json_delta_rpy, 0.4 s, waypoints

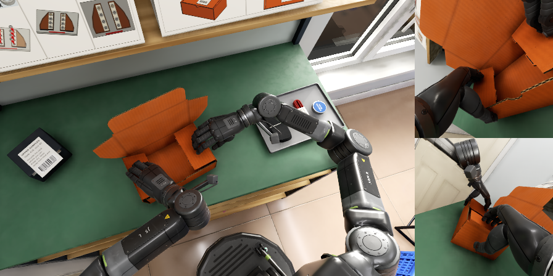R 515 -118 921, 11 58 -81, 15 79 59, 57, tips 15 11 124, 21 83 125, 4 84 125, -12 84 122, -27 86 109. L 533 80 915, 30 29 -91, -95 -2 -31, 96, tips 16 10 123, 21 -103 125, 4 -103 125, -12 -104 122, -28 -103 103. Base. Camera 308 65 1652, 29 -26 -92, -61 -79 3

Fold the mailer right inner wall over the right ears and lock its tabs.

{"right": {"position": {"x": 0.7, "y": 0.1, "z": -1.3}, "rotation": {"roll": -0.4, "pitch": 0.1, "yaw": 0.1}, "grip": 0.58, "thumb": {"thumb_x": 0.7, "thumb_y": -0.5, "thumb_z": 0.0}, "index": {"index_x": 0.0, "index_y": -0.8, "index_z": -0.5}, "middle": {"middle_x": -1.0, "middle_y": -2.9, "middle_z": 0.2}, "ring": {"ring_x": 0.0, "ring_y": 0.3, "ring_z": 0.0}}, "left": {"position": {"x": -1.5, "y": 5.2, "z": -14.6}, "rotation": {"roll": -0.7, "pitch": 3.4, "yaw": 1.3}, "grip": 0.87, "thumb": {"thumb_x": 3.4, "thumb_y": -4.0, "thumb_z": 1.2}, "index": {"index_x": 0.3, "index_y": 0.2, "index_z": 0.7}, "middle": {"middle_x": 0.0, "middle_y": 22.0, "middle_z": 1.2}, "ring": {"ring_x": 0.0, "ring_y": -0.1, "ring_z": 0.0}, "little": {"little_x": 0.1, "little_y": 0.1, "little_z": -0.5}}, "base": {"forward": 0.0, "left": 0.1, "turn_left": 0.0}}
